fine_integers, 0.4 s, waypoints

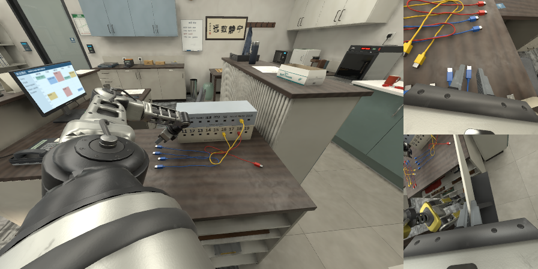R 452 -323 330, 4 58 -82, 77 -54 -35, 4. L 234 678 61, -45 56 -69, 78 63 0, 28. Base. Head 55 35. Camera 91 72 502, 47 67 -57, 82 -57 0
45151,-32300,32992,-23363,-10752,-3939,391,23375,67812,6079,-10183,-21487,-4398,2795,0,0,0,9609,6117

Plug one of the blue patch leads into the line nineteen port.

45007,-32244,33221,-23308,-10758,-4031,0,23375,67812,5079,-10213,-21498,-4420,2795,-2,-6,1,9604,6117
